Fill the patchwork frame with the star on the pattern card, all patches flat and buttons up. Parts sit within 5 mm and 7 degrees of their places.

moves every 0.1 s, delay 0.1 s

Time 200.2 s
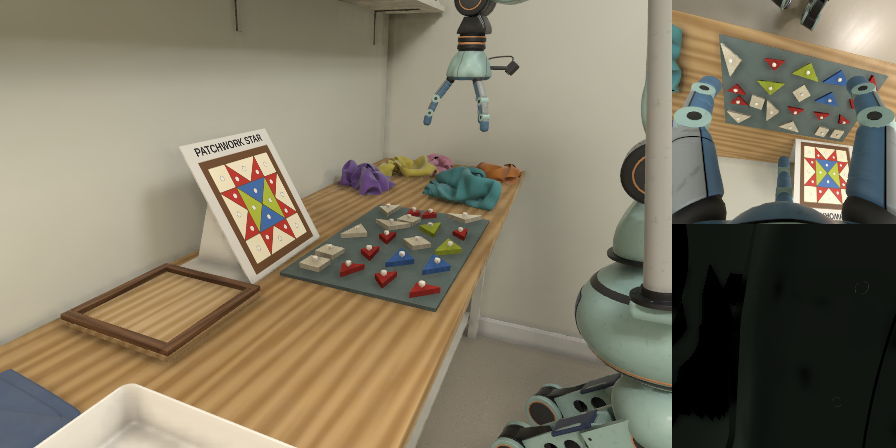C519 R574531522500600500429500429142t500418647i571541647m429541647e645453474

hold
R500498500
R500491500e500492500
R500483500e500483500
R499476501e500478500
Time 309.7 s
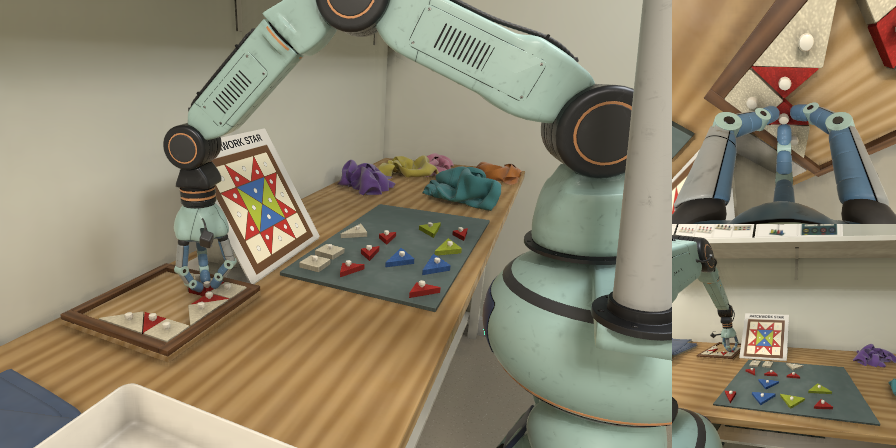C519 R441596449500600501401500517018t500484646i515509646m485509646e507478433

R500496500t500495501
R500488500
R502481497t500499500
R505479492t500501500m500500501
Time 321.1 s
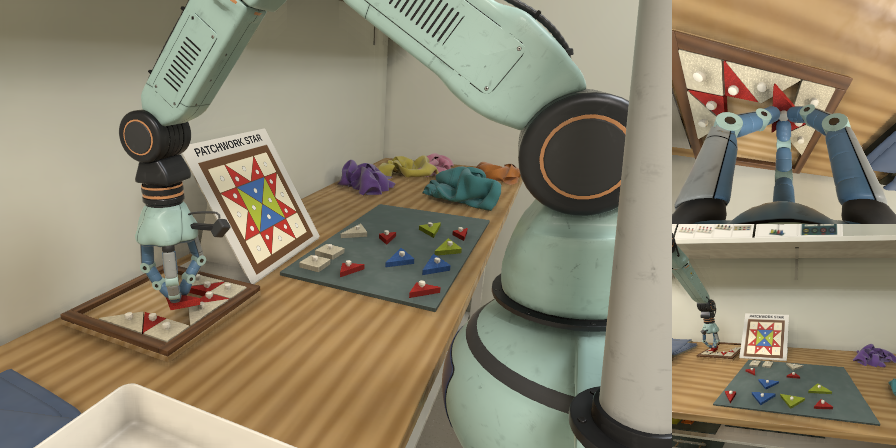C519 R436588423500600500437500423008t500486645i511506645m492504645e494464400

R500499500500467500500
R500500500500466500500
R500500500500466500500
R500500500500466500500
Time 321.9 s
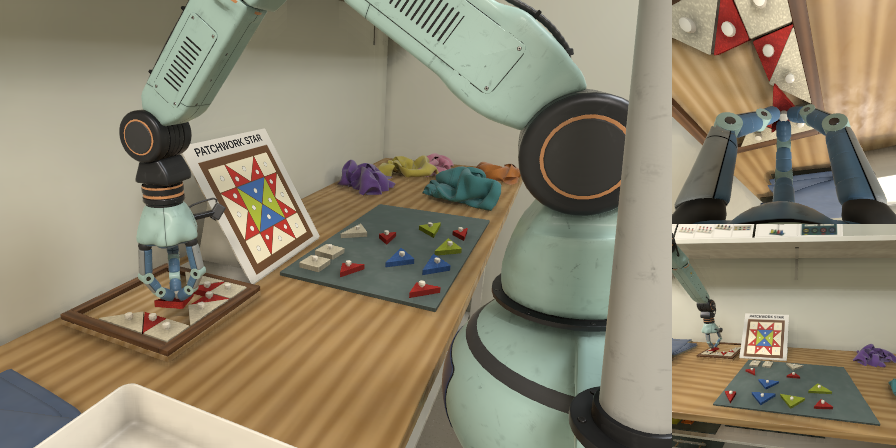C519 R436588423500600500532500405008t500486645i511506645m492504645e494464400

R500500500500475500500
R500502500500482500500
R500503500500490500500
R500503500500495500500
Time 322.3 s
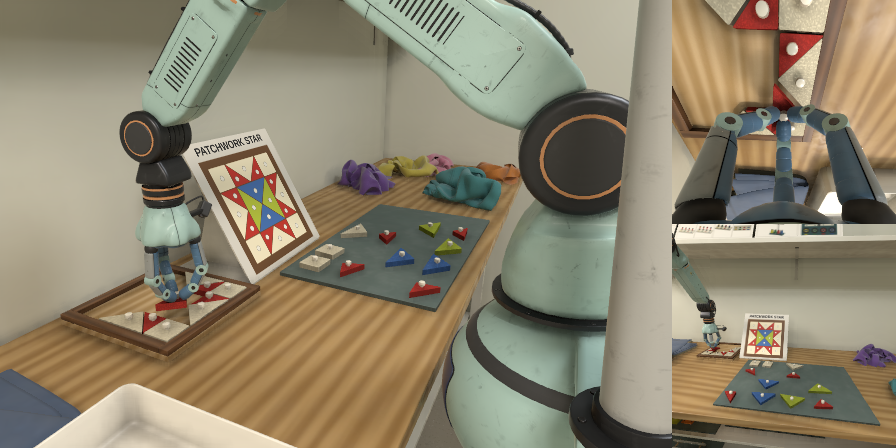C519 R436588423500600500561500421008t500486645i511506645m492504645e493464400

R500501500
hold
hold
R499504500
R499507501
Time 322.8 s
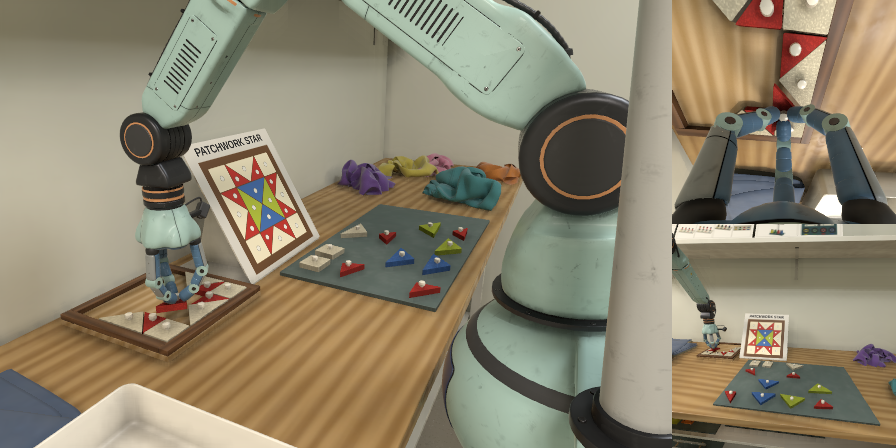C519 R436589423500600500563500422008t500486645i511506645m492504645e493465400

R500510501
R500510500
R500509499
R501507498
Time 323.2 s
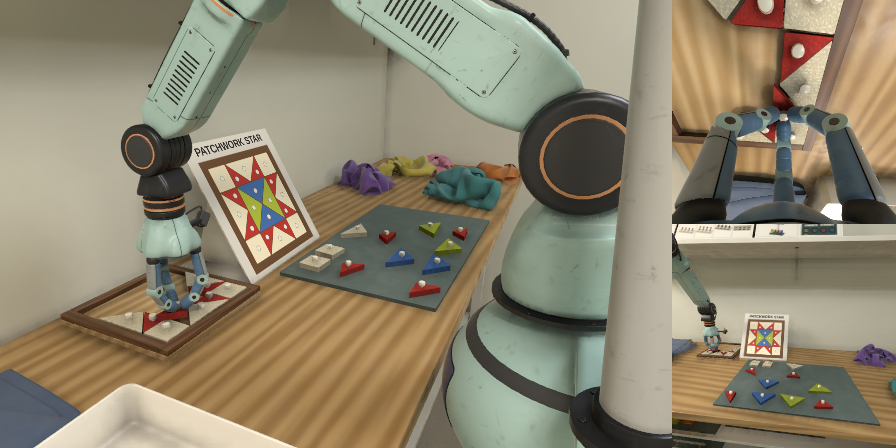C519 R436593423500600500563500422008t500486645i511507645m492504645e492467401

R502506498t499503499i495496497m503500499
R502506497
R502506496m501502501
R502507497
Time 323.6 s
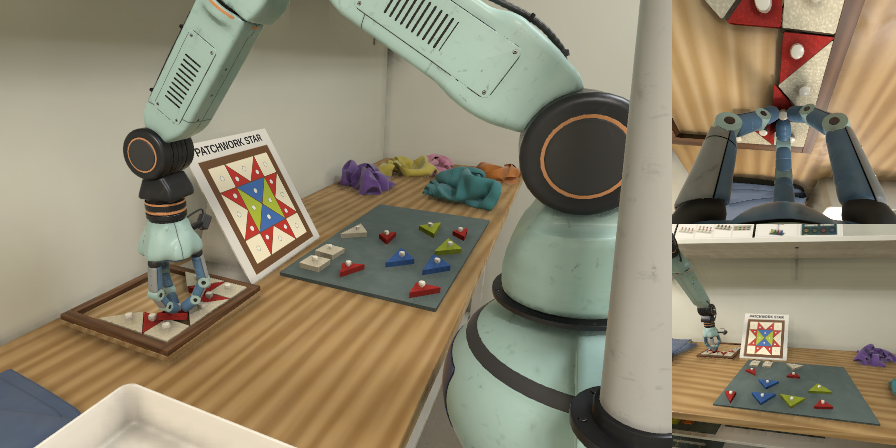C519 R436594423499600500563501422008t500485646i512506645m494503643e491467401

hold
Ri495498498m502500499
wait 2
R501503497
R501499497
R501493497
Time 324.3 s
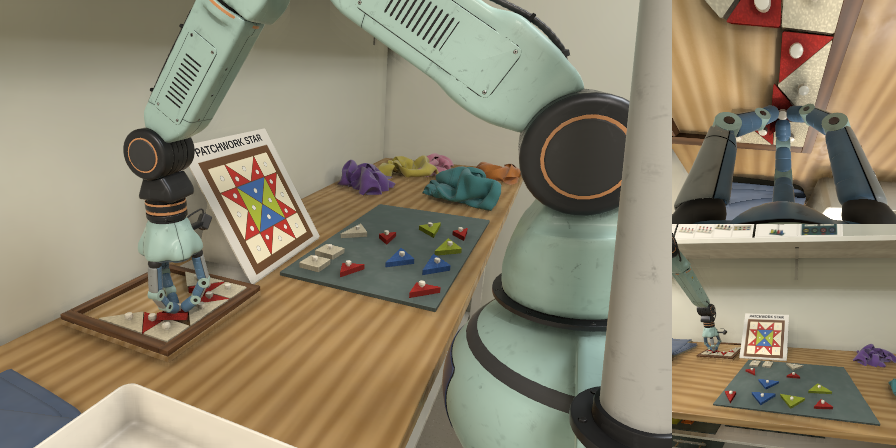C519 R436594423499600500563501422008t500484646i512506645m493502643e491467400

R501488498
R500487500500501500500
R500491501
R500495500
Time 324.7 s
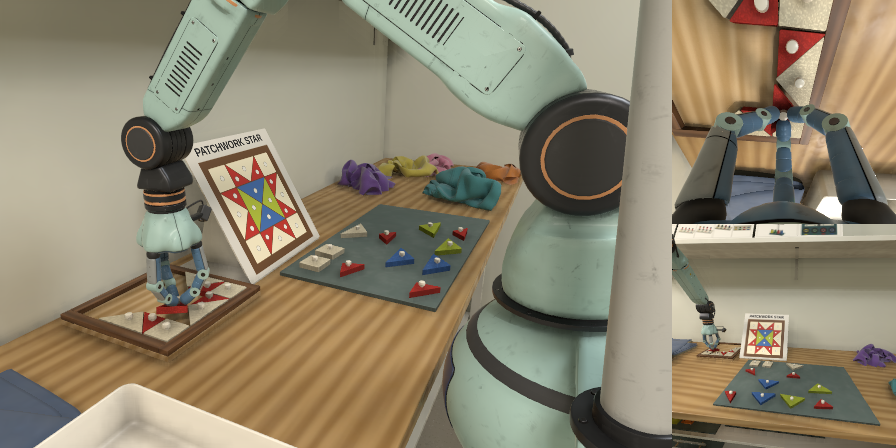C519 R436589422500600500562500422008t500485646i511506645m493504644e493465400

Rm504498499
R500500500
hold
hold
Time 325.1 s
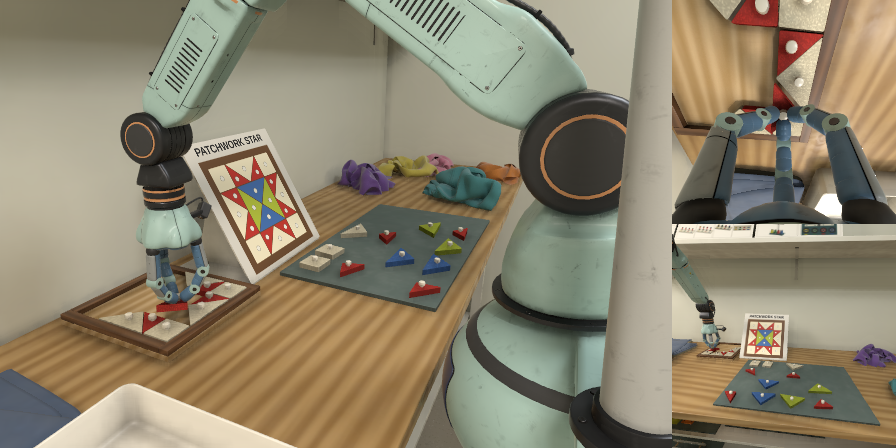C519 R436589422500600500562500422007t500485646i511506645m493503645e494464399

hold
R498502501500498500500t500501499i498498499m502499499
R497503502500496500500
R498505502
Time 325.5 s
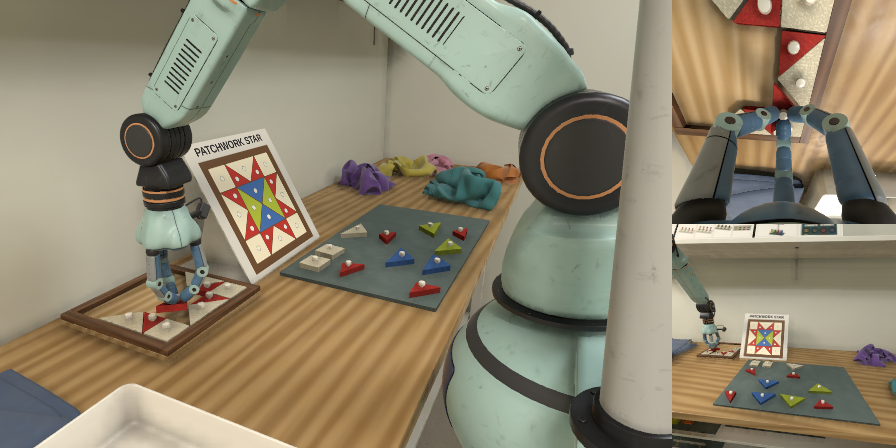C519 R436589422500600500564500423008t500485646i512506645m493503645e493464400

R499506501
R500508500
R501510500
R501509500
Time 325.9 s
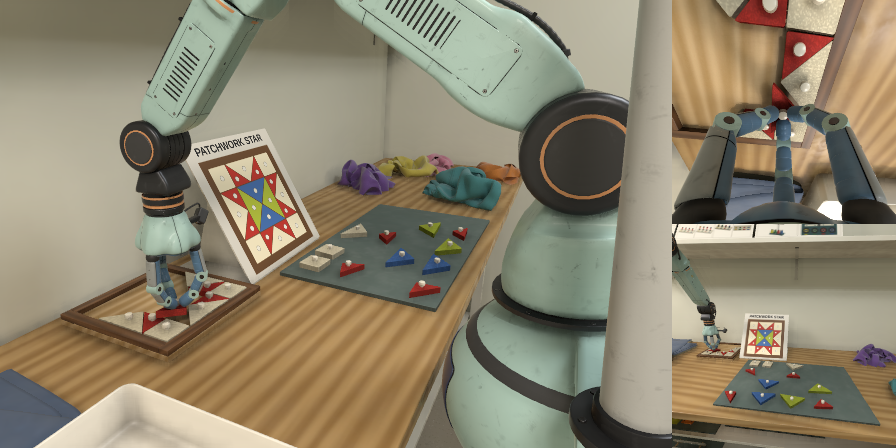C519 R436592423500600500565500424008t500485646i512506646m493503645e492466400

R501507499
R502506497
R503506496t500503499i495499498
R502506497t500504499m501500499
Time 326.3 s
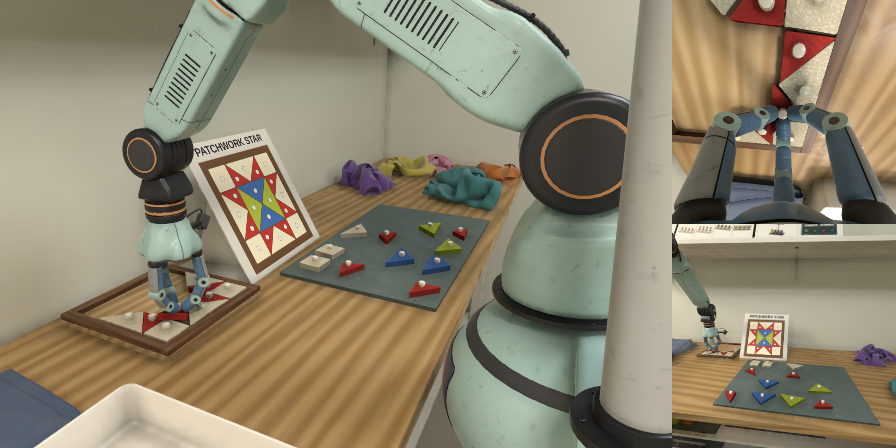C519 R436594423499600500565501424008t500484646i513505645m495502644e491467400

R502507497t500505499i494499498
hold
Rt500505498
hold
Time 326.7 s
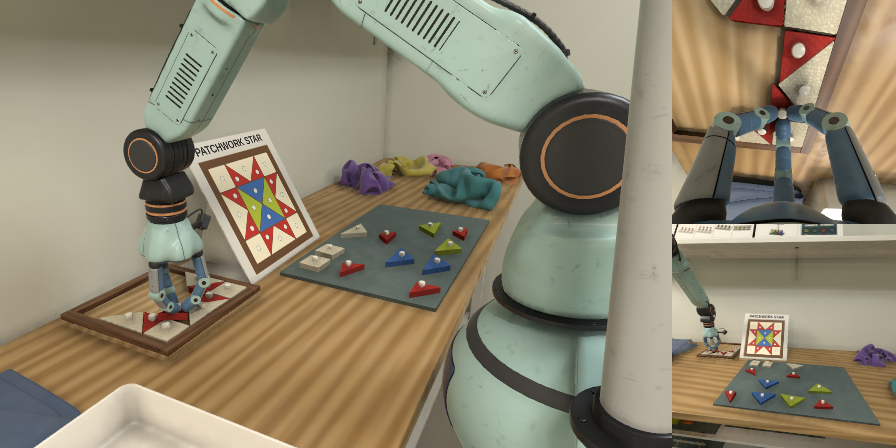C519 R436594423499600501565502424008t500484646i512505645m494502643e491467400

hold
R502501497
R501494497
R500487498
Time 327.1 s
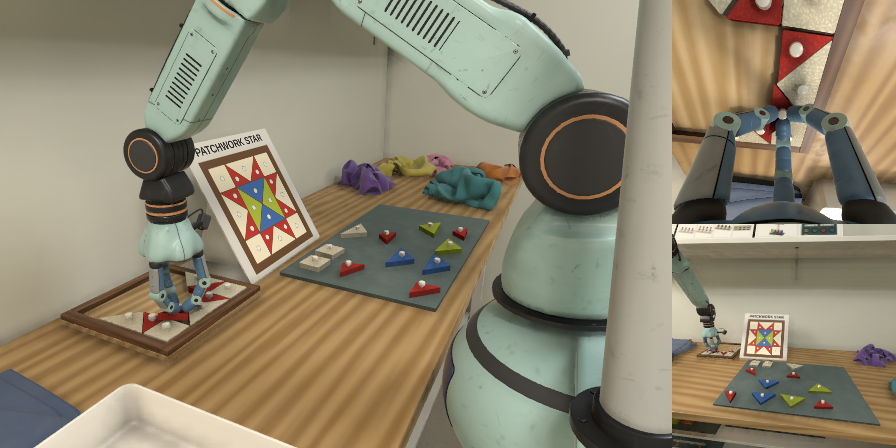C519 R437594422499600501565501424007t500484646i511506645m494502643e492467400

R500483500500501499500i496497498m503499499
R500488500500505499500t500503499i496496497
R500494500500510500500
R499498501500519500500m504499498
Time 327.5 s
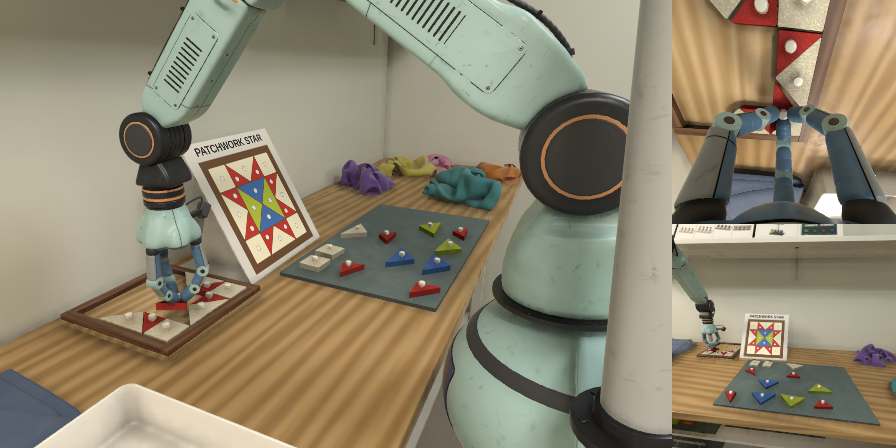C519 R437588422500600500561500421007t500485646i511506645m494503644e494464399

R499499501500529500500
R500500501500537500500
R500500502500543500500
R500500502500546500500
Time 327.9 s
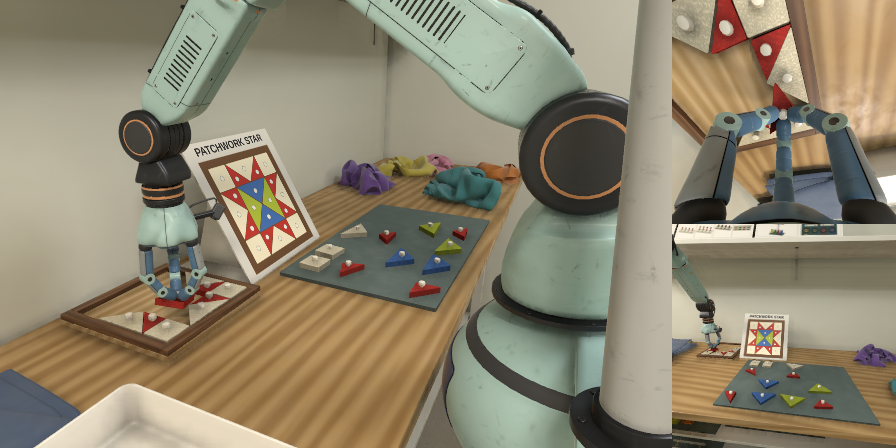C519 R436588422500600500519500402007t500485646i511506645m494503644e494464399

R499500502500547500500
R499500501500546500500
R500501501500546500500
R500500502501545500500
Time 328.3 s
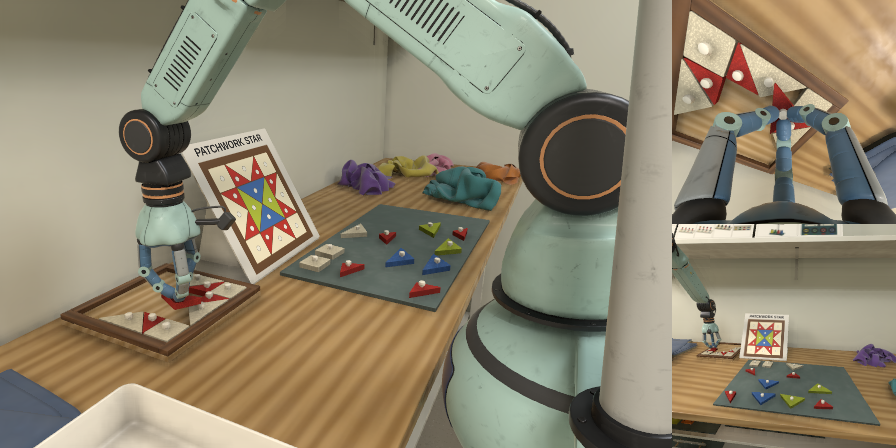C519 R436588423500600500452500412007t500485646i511506645m494503644e494464400

R500500502501546500500
R499500501500546500500
R499501502500545500500
R500503502500540500500
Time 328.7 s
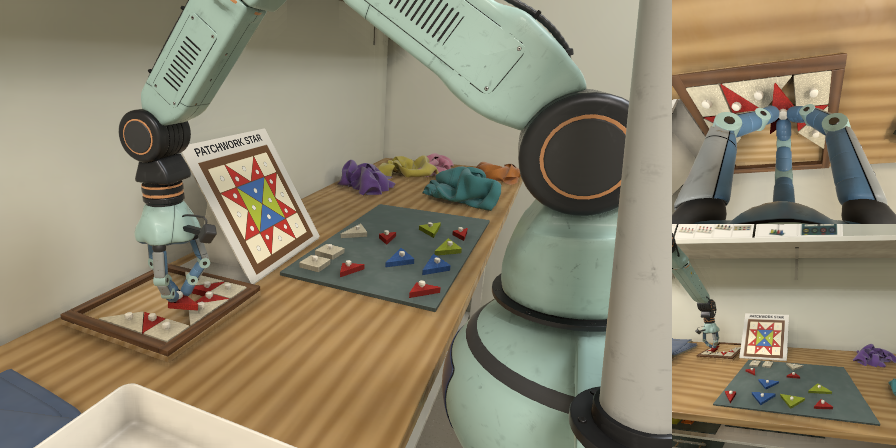C519 R436588424501600500407501463007t500485646i511506645m494503644e494464400

R500504501500534501500
R500503500500525501500
R500502500500514500500
R500501500500507500500
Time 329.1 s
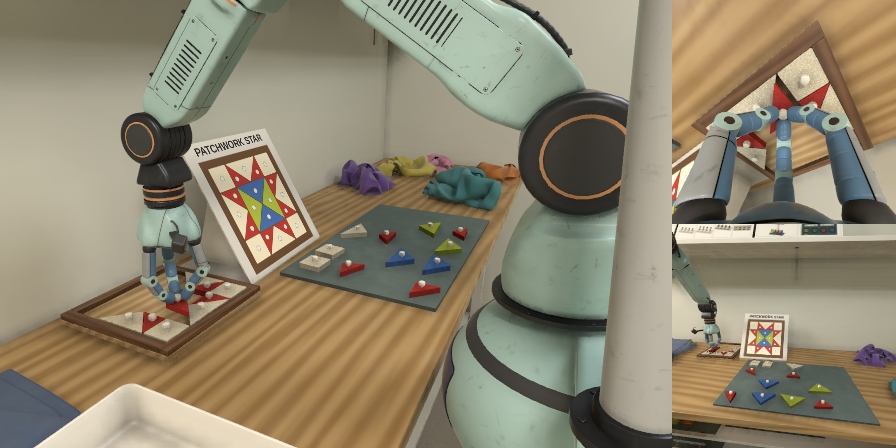C519 R436589424500600500400500507007t500485646i511506645m494503644e493465401

hold
hold
R499503502500498500500
R498507503500497500500i496496498
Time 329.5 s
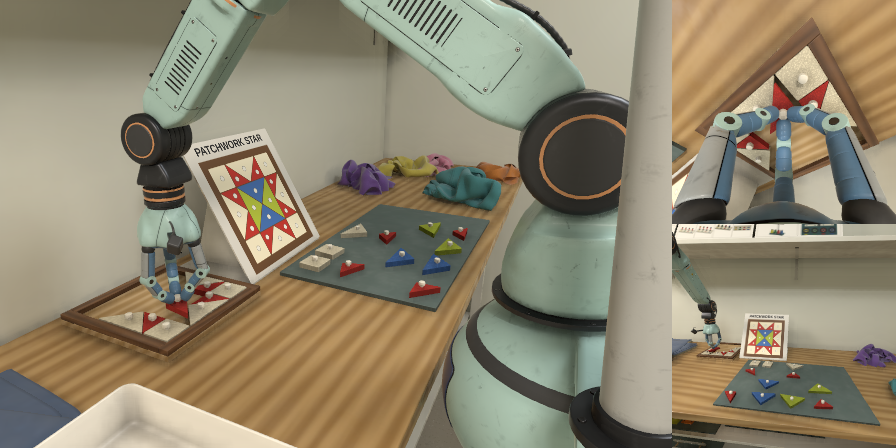C519 R436589424500600500401500510007t500485646i511506645m494503644e493465401

R498510502
R499510500
R500509499
R501507499
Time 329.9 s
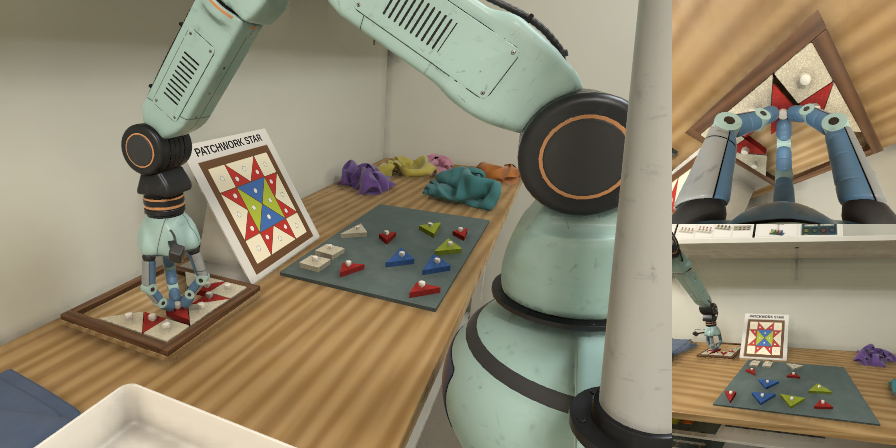C519 R435593425500600500400500508007t500485646i512506646m494503644e491468401

R502505498
R502504498
R502504498
R501504498i496496498m504497497
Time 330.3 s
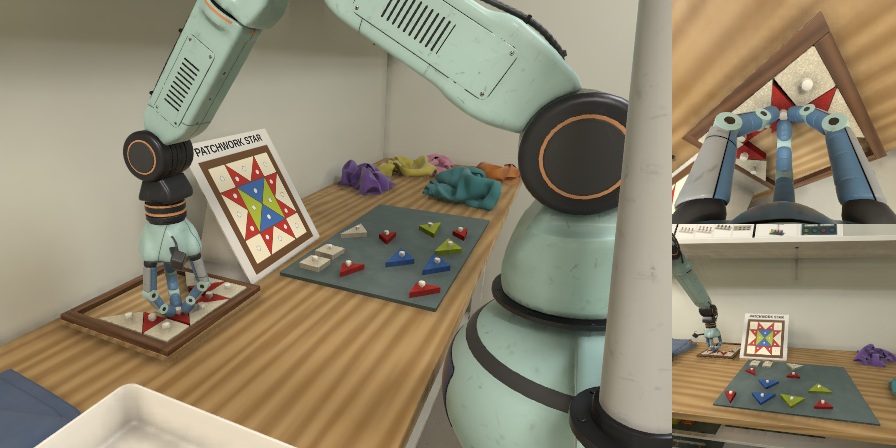C519 R436595424500600500400500508007t500485646i512506645m494504644e491469402

hold
R500501500
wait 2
Rt500501500i498498499m502499499
Rt500501500i499500500m500500501
Rt500498500i502501500m498501500
Rt500497500i503501500m497501500
Rt500497500
Ri502501500
hold
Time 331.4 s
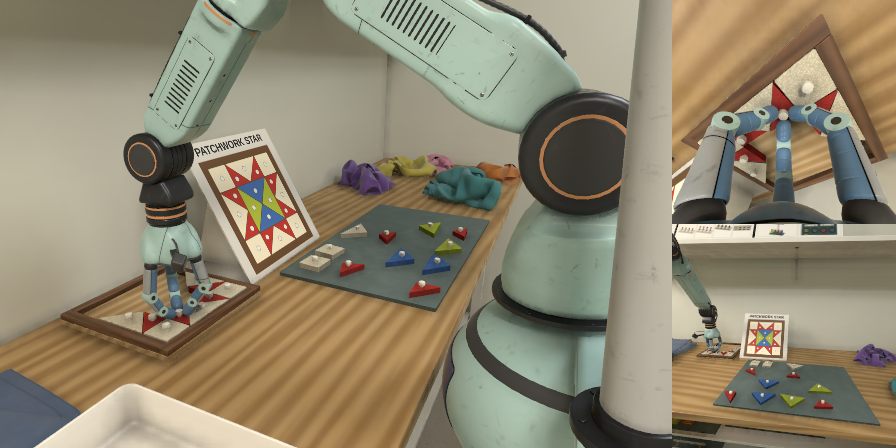C519 R436596424500600500400500508012t500483645i514507645m491504644e490469402

Rt500497501
R500496500
R500488500
R502481503500501500500t500500501i501501501m496503501
R507480507500502499500t500501500m495504502
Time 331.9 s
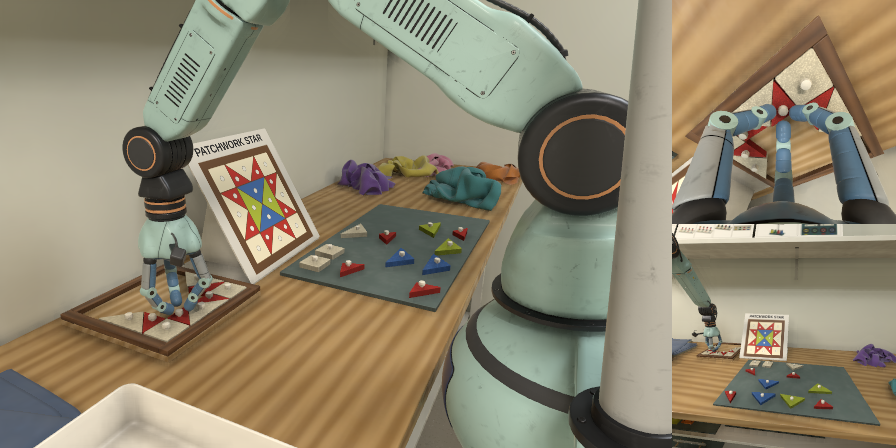C519 R436592424500600500400500508015t500481646i514508645m491504644e491468401

R514482514500504499500i502501501m494504502
R523485524500507500500
R532489533500510500500m497502501
R539495538500512500500t500499501
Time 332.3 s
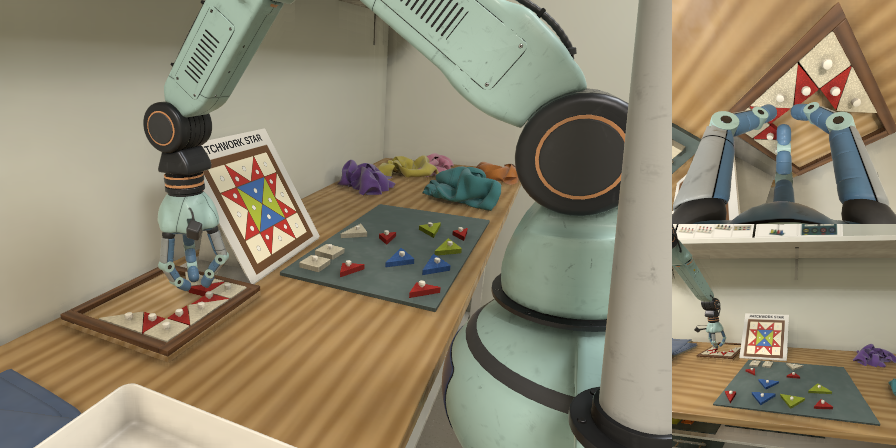C519 R444585432500600500401500516020t500482646i516509646m485509646e497461403

R544498541500513500500i500501500
R545499542501514499500
R545500544501514499500
R544500544500513499500
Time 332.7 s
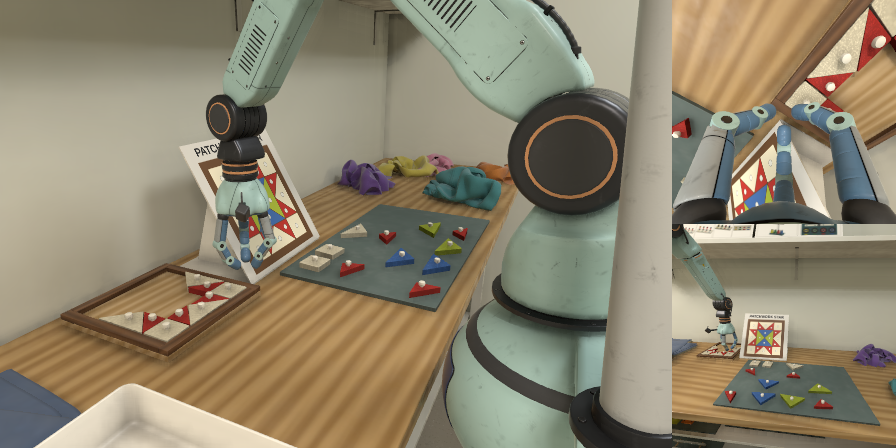C519 R463584449500600500407500536022t500481647i516509646m484509646e507457411

R543500545500513499500
R541500547501514500500
R535501545501513500500
R528503541500511499500
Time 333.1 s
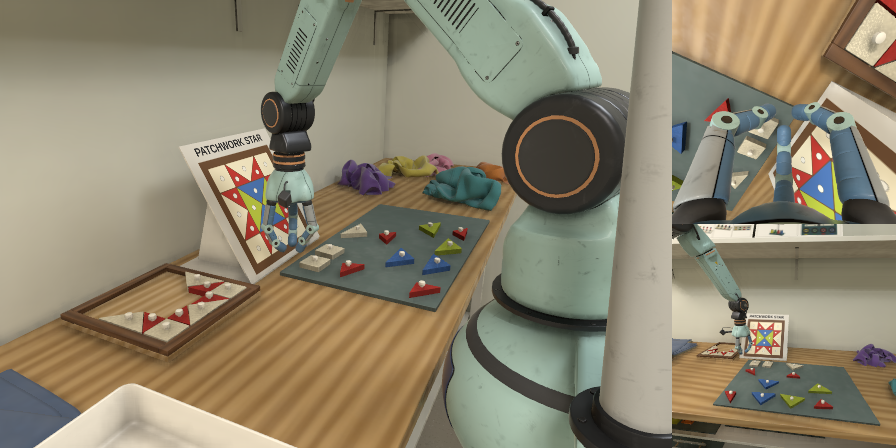C519 R482584469500600500416500554022t500481647i516510646m484509646e516456421

R520506534500508499500
R512511522501505500500
R506511512501503500500
hold
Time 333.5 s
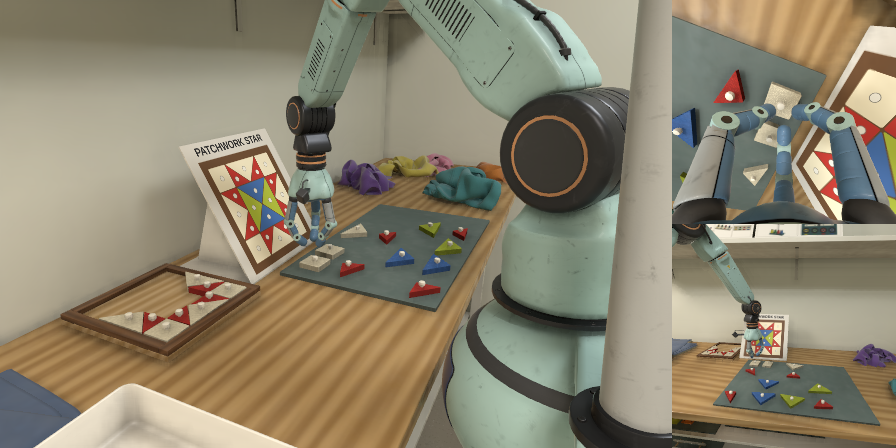C519 R490587481500600500422500562022t500481647i516510646m484509646e520460430

hold
hold
hold
R502507499
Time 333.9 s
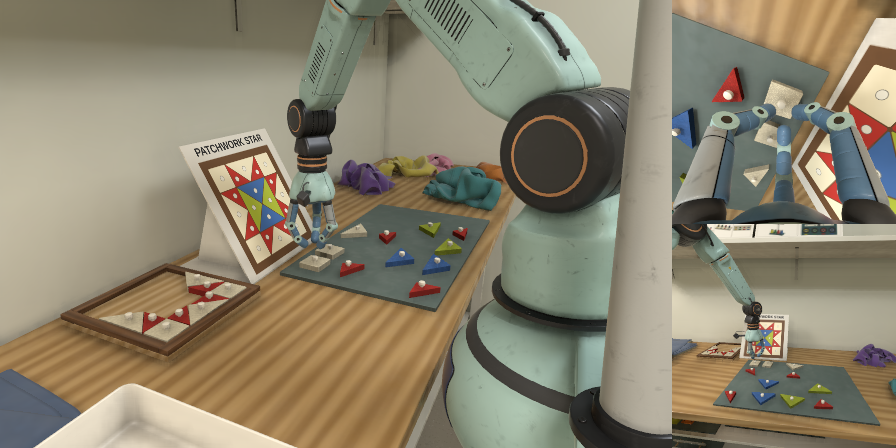C519 R490588482500600500422500563022t500481647i516510646m484509646e520461431

R503514499
R502518499
R501516499
R500511499
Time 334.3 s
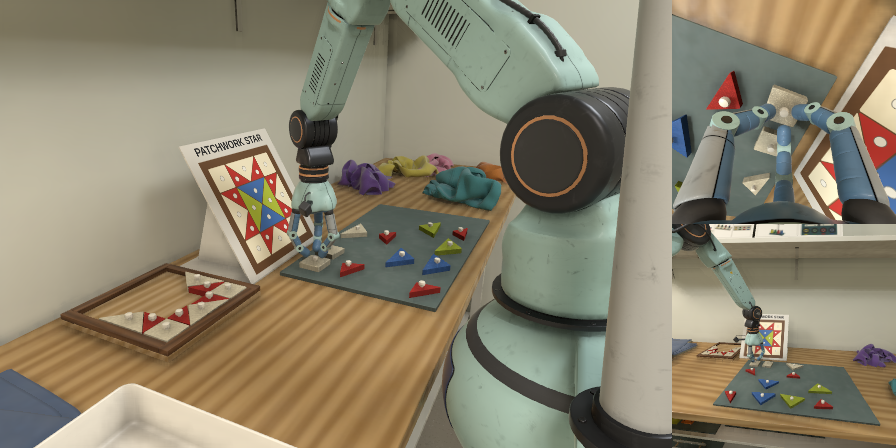C519 R491594481500600500422500563022t500481647i516510646m484509646e519464433

R500507500
hold
hold
Rt500506500i496497500m504498500
hold
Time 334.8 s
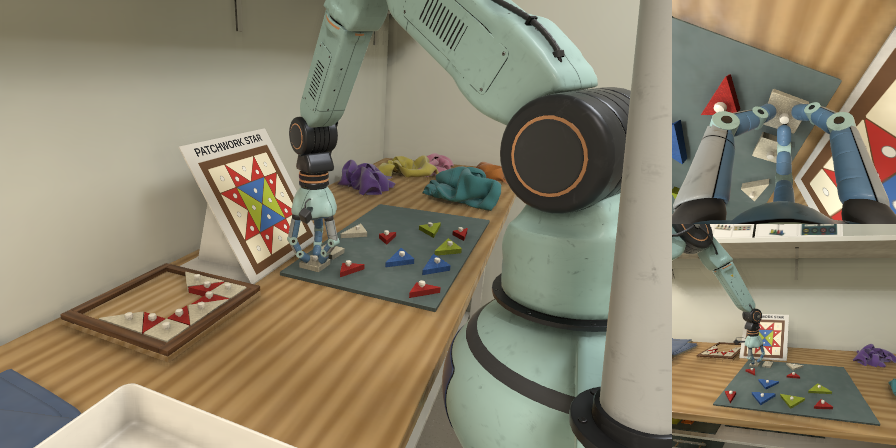C519 R491596481500600500422500563021t500481647i516510646m484509646e518466434

Rm504498500
Rt500506500i496498500m504497500
Rt500505500i496498500m504497500
Rt500506500i496498500m500499500
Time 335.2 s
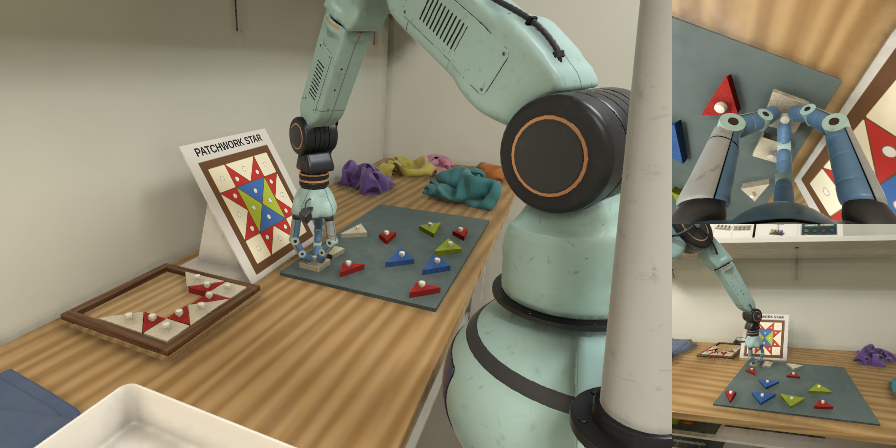C519 R491596481500600500422500563011t500487647i512507647m488507647e518466434

Rt500503498i497498498m503498498
Rt500505496i493496495m508496495
R500501501t500505496
R500493500
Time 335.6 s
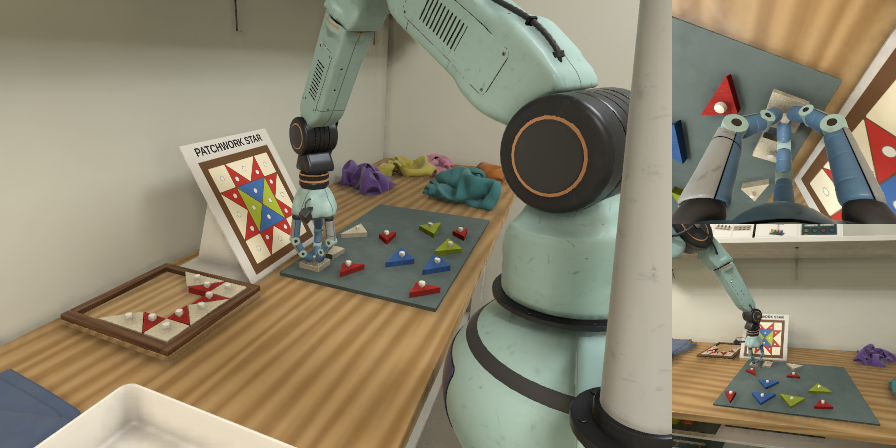C519 R491596481500600500422500563008t500489646i511506646m489506646e518466434

R500484499i494497497
R499479494
R497480486
R493484472
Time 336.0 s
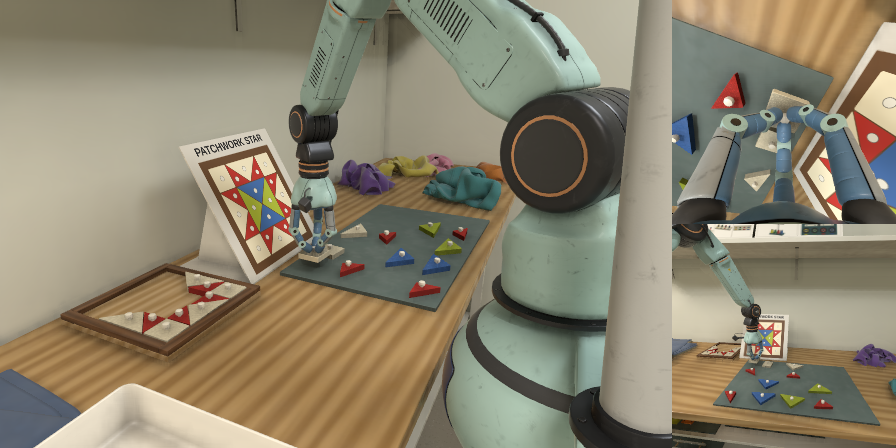C519 R491589480500600501422500563008t500489646i511506646m489506646e519462431

R488486460
R480491451500499500500
R471496447
R462498450499499500500
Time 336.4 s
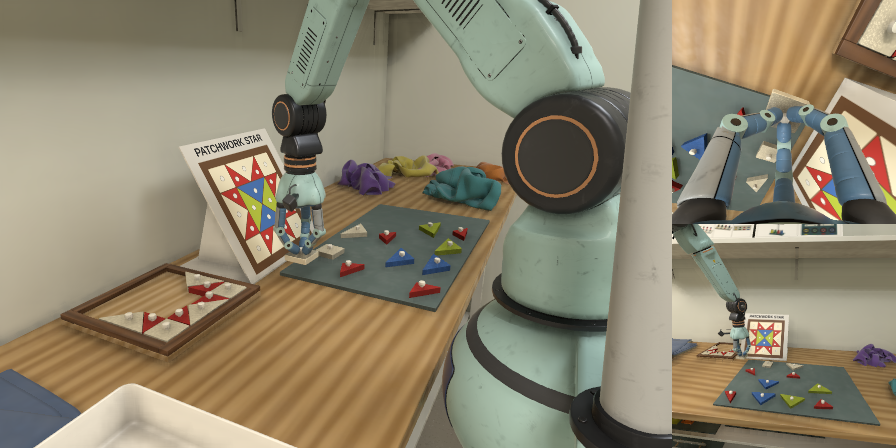C519 R483585462500600501422499562008t500489646i511506646m489506646e518454421

R453499456499498500500
R446500466
R441501473499499500500
R439501481
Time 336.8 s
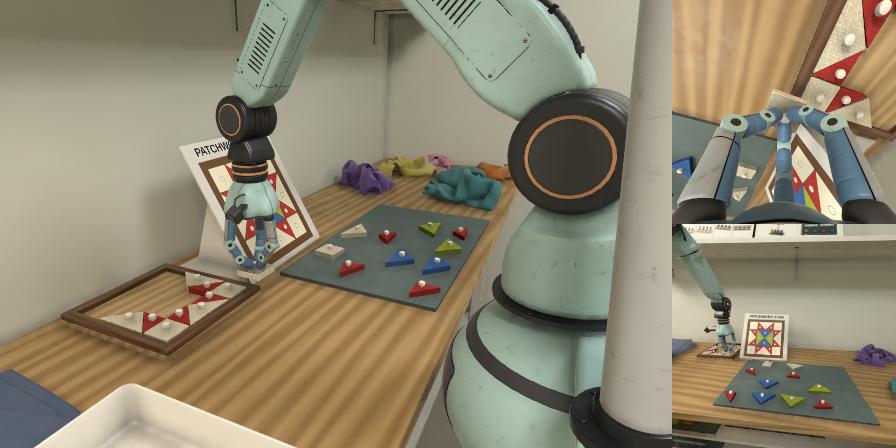C519 R462584445501600501421500561008t500489646i511506646m489506646e509455411

R436501485500499501500
R436501489500498501500
R435500490
R435500489
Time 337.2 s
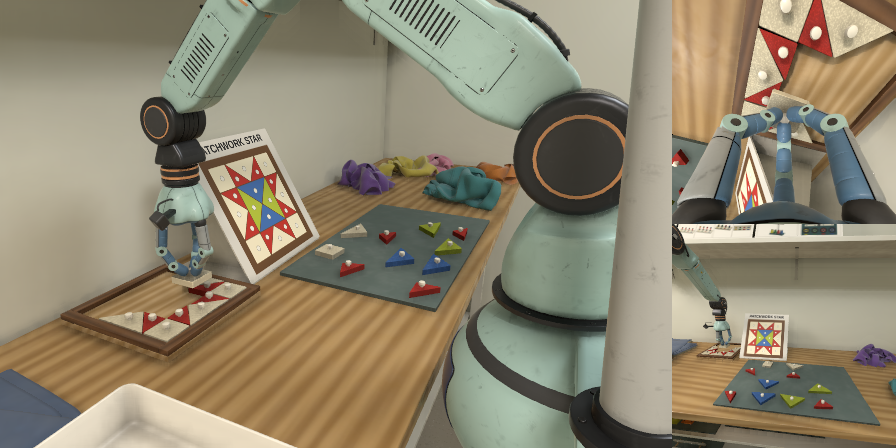C519 R434584439501600500419501559008t500489646i511506646m489506646e496465407

R439501487500499501500
R445503485
R454505485500499501500
R468509488
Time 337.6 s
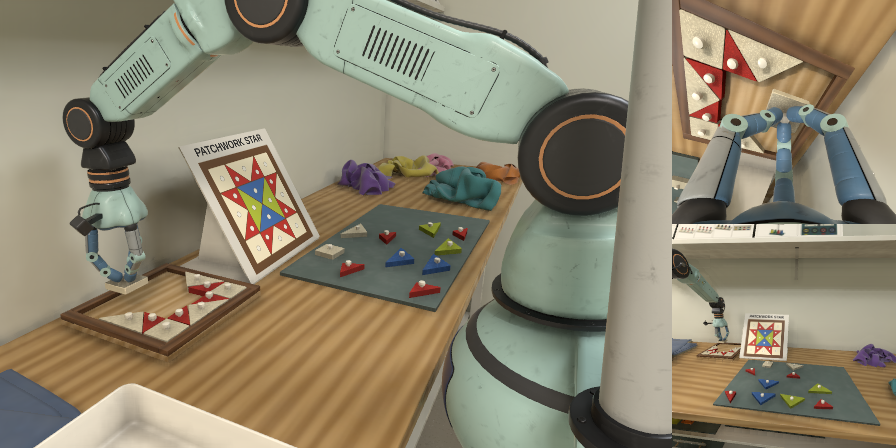C519 R409585433501600500419501558008t500489646i511506646m489507646e483483404

R482512492
R492509496i493497497
hold
hold
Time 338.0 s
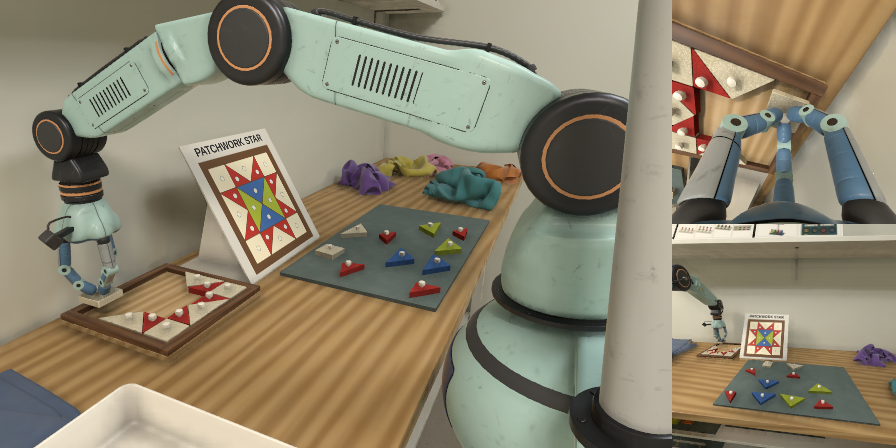C519 R402589430501600500418501558008t500490646i511506646m489507646e478495402

hold
R500503500
R500507499
R500509499500499500500
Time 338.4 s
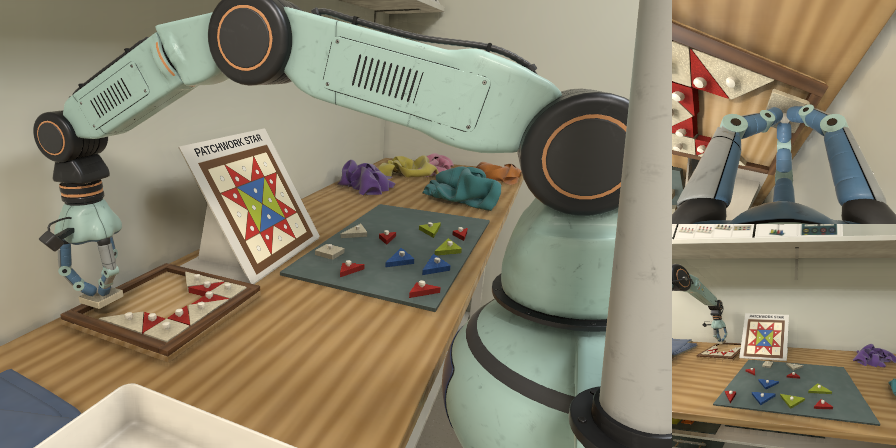C519 R402590430500600500418500558008t500490646i511506646m489507646e478495402

R500510500
R499509500
R499507499
R498505498
